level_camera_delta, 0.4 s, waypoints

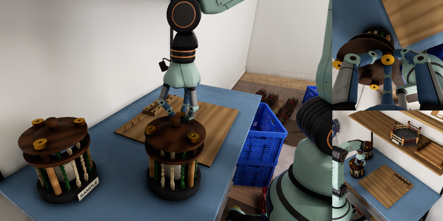R 40 268 488, 0 100 0, 100 0 6, 28, tips 0 -21 146, 20 10 146, -19 11 146. Base. Camera 1258, 0 47 88, 100 0 0

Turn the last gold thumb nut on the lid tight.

R500495500500463500504t500497500i501502500m499501500 B500500500
